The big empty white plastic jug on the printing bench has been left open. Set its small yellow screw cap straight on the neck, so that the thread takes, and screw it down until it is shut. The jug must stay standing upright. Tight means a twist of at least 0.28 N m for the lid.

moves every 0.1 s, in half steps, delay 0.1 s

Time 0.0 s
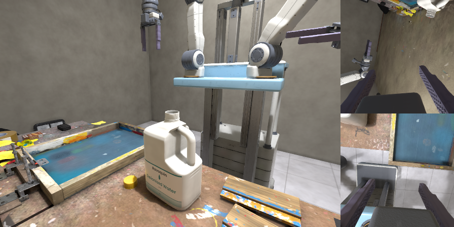C515 R478477453500600500421500562080e534402499 L587479375403507524479533408080e628417400

hold
R499508494499496498500 L495504498491502500500
R497524483499490494500 L486512496478506498500
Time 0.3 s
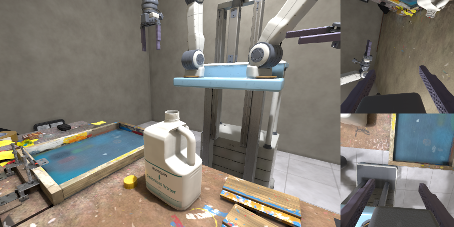C515 R478477453500600500421500562080e534402499 L587479375403507524479533408080e628417400

R493546467498482488500 L474526490459512496500
R489568451496474481500 L462536485438520496500
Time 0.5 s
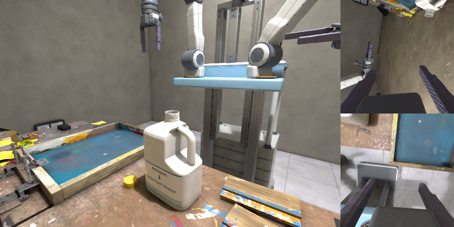C515 R477480451503600499419503558080e531402497 L585480374404510526477523406080e626417399

R483586438494466478500 L451548479421528499500
R481598426492462477500 L443554477409534501500
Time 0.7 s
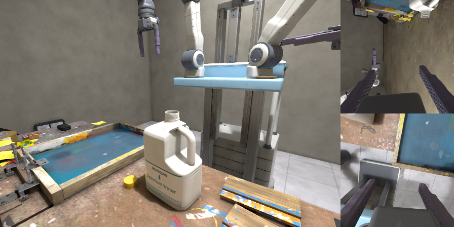C515 R476484447507600499415507553080e528402494 L583483373406516529472509404080e625417398

R480606420487460477500 L440558474402540502500
R479608418485460481500 L437560474399544504496
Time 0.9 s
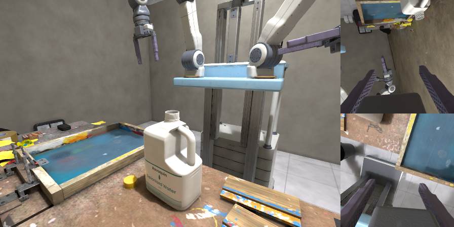C515 R475493441515599498411514543080e521404488 L578488371409523533462484409080e622417396

R477610419481462483500 L437560474398548507500
R477610419480462486496 L438560471398552511496
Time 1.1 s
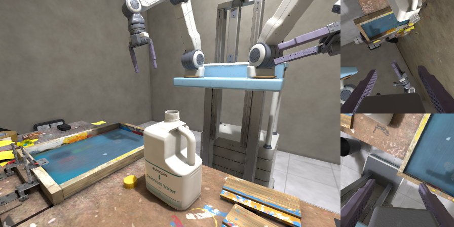C515 R473502434521598496407521531080e512407481 L573493369413533537452459423076e618418394

R476610417478464489500 L438560471399554513500
R475612415477466492500 L438560471403558516496
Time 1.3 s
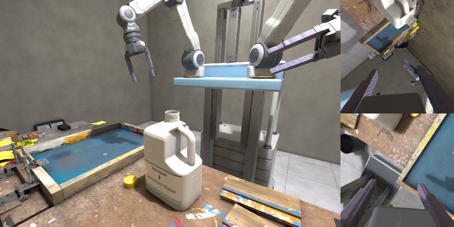C515 R471511427526596493406526520076e505411474 L567498367418541539443437446072e614418393

R475612415476466498500 L438560471403560516500
R473612416475466500497 L437560469406564516495
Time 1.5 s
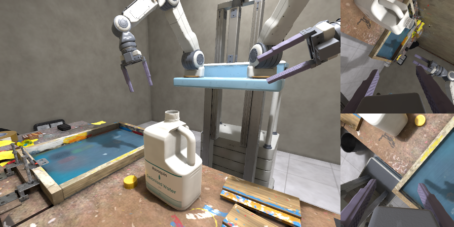C515 R469521420529595490405530508076e498417468 L562503364422549540440424476068e610419391

R473610416474468503500 L436560467407566518500
R472610417473468506500 L436560467408568520496
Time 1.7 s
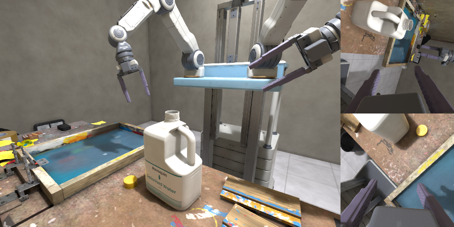C515 R467530413530594486405530496073e492423462 L557508362427556540442419509063e606420389

R472610417473470509500 L434560468410570519500
R473610416472470511497 L434560468412572520497
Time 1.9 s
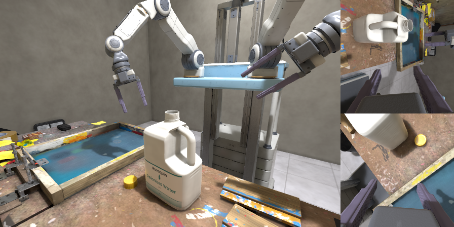C515 R464539406530594482405528485073e487430457 L551513359432562538452422541059e601422388

R473612416473470513500 L433560467414576519500
R473612416472470516500 L435560466414578519500
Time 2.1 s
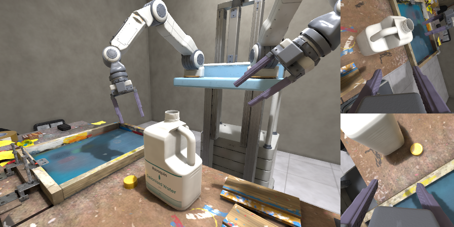C515 R462549399530593477406524475070e484438452 L546518356436568535467434567056e597423386

R474612418473470517500 L435560466416580518500
R478612421475470521500 L434560468418580517500
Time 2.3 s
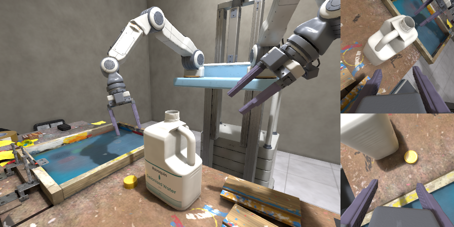C515 R460558392528592473408518465070e481447447 L540523353440573532488452587056e593426385

R484606426477474520500 L435558470426576515500
R489598435482478517500 L439554473433570512500
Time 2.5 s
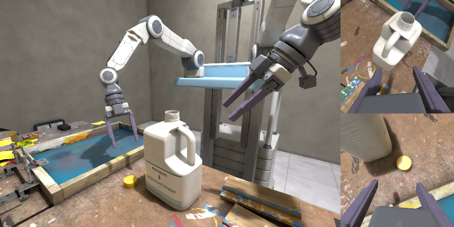C515 R458568385525592469411510456070e479456444 L535528351443578528511473596056e588428384

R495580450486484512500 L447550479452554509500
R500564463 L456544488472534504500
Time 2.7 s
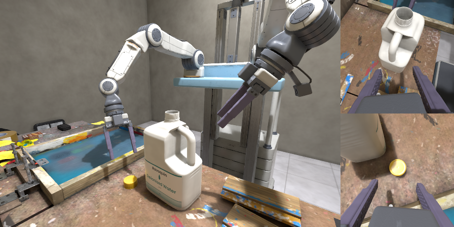C515 R457576380523591466413503450070e478464441 L529533348446581524531492595056e584430383

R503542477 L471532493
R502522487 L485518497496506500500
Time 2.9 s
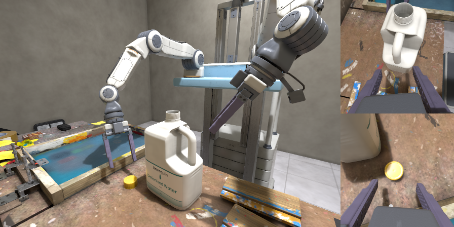C515 R457581377523591464415501448070e478470439 L526536347448582524540499592056e581433382

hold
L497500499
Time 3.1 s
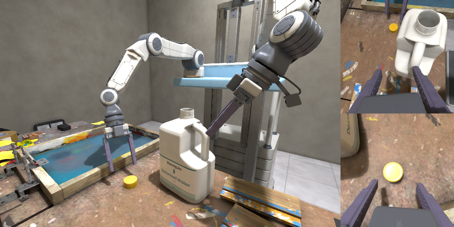C515 R458583376522591464415500448070e478473438 L525538347448582524541500591056e580435381

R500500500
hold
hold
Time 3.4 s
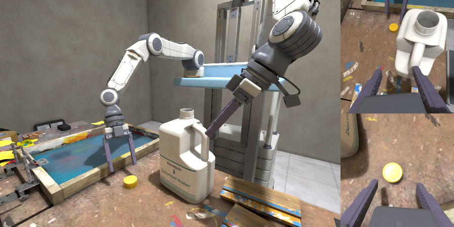C515 R458583376522591464415500448070e478473438 L524538347448582523541500591056e579435381

L501500502
R509500500500504500500 L505506509
R521502500500512500497 L512514516500500500495
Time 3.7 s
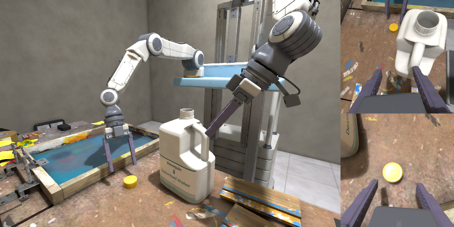C515 R458583376522591464415500448070e478473438 L524538347448582523541500591056e579435381

R527504499500522500500 L516526528500504500500
R528510496500532500500 L518536536500506500496
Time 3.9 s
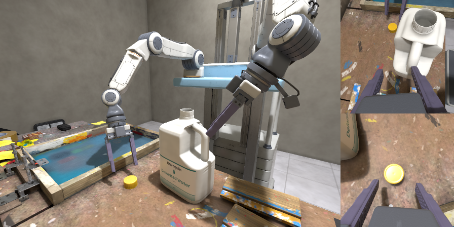C515 R460583376521591463413500451067e479472437 L525539349448582523541500591051e579435381

R522516494500540500500 L510552542500508500500
R518520492500544500500 L500562544500508500500
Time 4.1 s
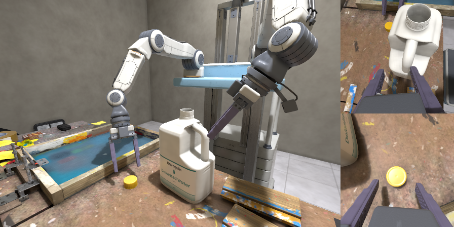C515 R462584376517591461408500460067e481470437 L527542352448582524543500590047e580435381

R511526491501544502500 L487562537500508500500
R506530490501542502500 L479556528
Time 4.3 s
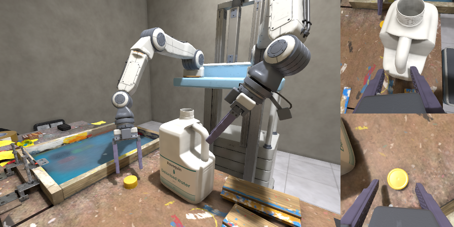C515 R463586375512590459404500472067e482469435 L527548355449582526545500589047e578437380

R504534486500532500500 L478546517
R503536485500520500500 L480536514
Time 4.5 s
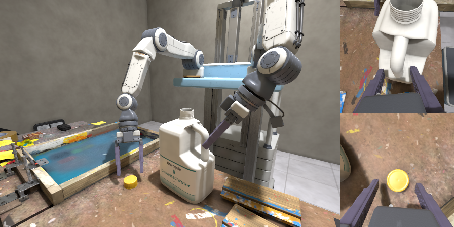C515 R464588374507591458401500484067e484470434 L525552358449582527547500588047e576439379

R502536483500510500500 L483530510
R503532485 L486522508
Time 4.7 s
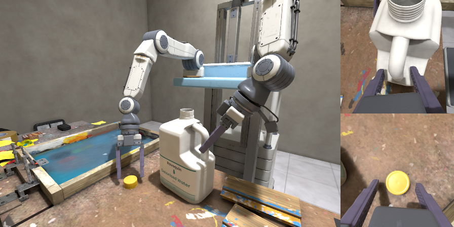C515 R464591372505591458401500489067e485472433 L523555359449582527547500588047e574442378

R500522488 L490514506
hold
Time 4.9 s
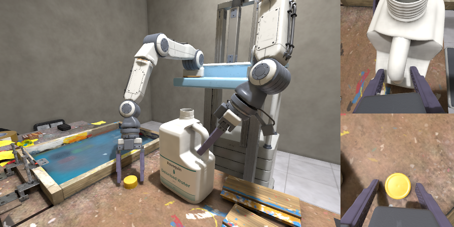C515 R464594371504591458400500490067e486475432 L522557359449582527547500588047e573443378

L497502499
hold
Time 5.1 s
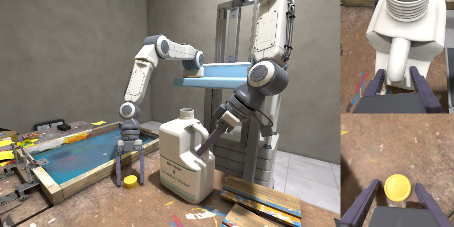C515 R464595371504591458400500490067e486477432 L522558360449582527547500588047e573444378

hold
R500500500500500500475 L500500500500500500475
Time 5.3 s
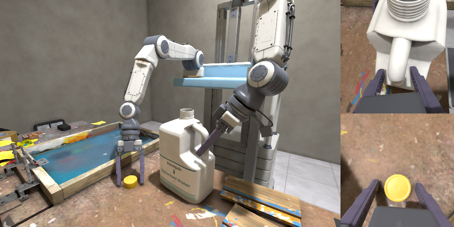C515 R464595371504591458400500490067e486477431 L521558359449582527547500588047e572444378

hold
hold
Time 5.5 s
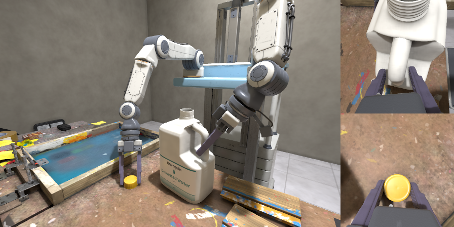C515 R464595371504591458400500490046e486477431 L521558359449582527547500588026e572444378

hold
R500500500500500500493
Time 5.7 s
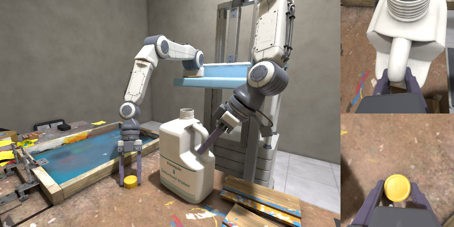C515 R464595371504591458400500490046e486477431 L521558359449582527547500588024e572444378

R500500500500500500504
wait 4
R500484500
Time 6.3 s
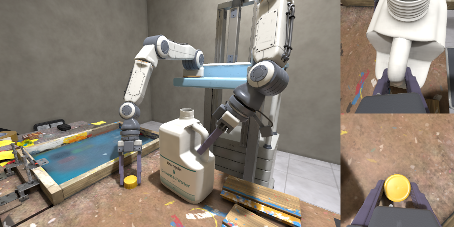C515 R464595371504591458400500490046e486477431 L521558359449582527547500588024e572444378

R501466502
R503436501
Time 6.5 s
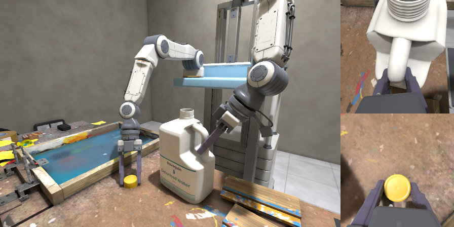C515 R464594371504591458400500490046e486476431 L521558359449582527547500588024e572444378

R507414501
R515394498
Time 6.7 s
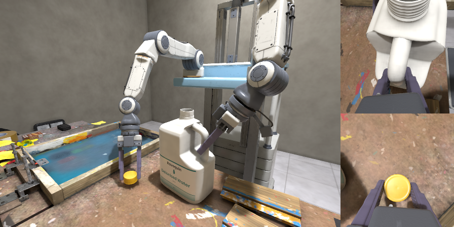C515 R464588371504591458400500490046e486472432 L521558359449582527547500588024e572444378

R522382499
R530374499
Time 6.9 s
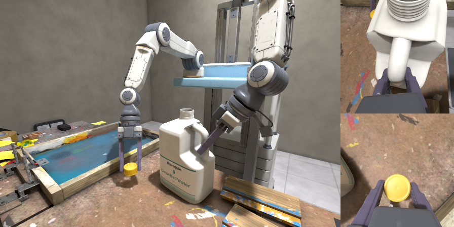C515 R465579371504591458400500490046e487465433 L521558359449582527547500588024e572444378

R534374499
R537374500502498499500
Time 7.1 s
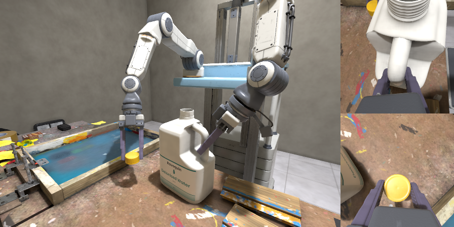C515 R468569370504591458400500490046e490456434 L521558359449582527547500588024e572444378

R537374500
R537374500500496500500
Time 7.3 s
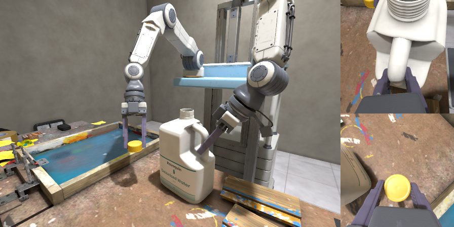C515 R471558370504591458401500490046e493447437 L521558359449582527547500588024e572444378

R538374499
R546378499
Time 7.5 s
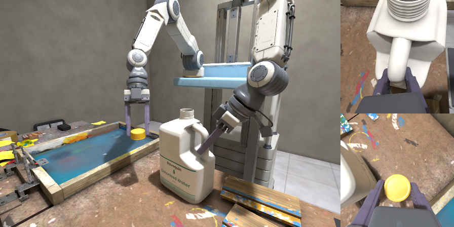C515 R474548370504591458401500489046e497439440 L521558359449582527547500588024e572444378

R556382498501498497500
R571392496
